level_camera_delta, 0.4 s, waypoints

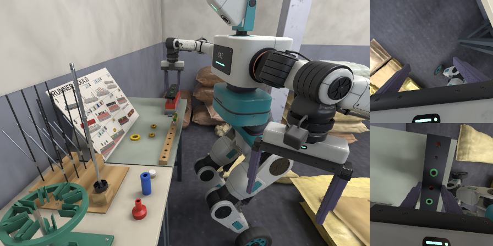R -68 335 1140, 0 100 0, 100 0 -9, 56. L 216 333 301, 0 100 0, -83 0 55, 128. Base. Camera 450, 0 44 90, 100 -1 0

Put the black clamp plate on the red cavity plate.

R501509500499500500490 L500500500 B500500500
